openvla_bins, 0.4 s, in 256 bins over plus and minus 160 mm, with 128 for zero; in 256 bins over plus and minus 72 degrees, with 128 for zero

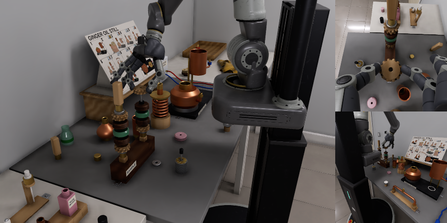R -96 -93 1100, -24 97 -11, -91 -18 38, 45, tips 0 -36 176, 30 94 176, 0 32 178, -30 95 176. Base. Camera 1477, 0 -90 -44

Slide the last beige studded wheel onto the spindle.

128 148 137 128 128 128 51 128 128 128 128 128 128 128 128 128 128 128 128 128 128 128
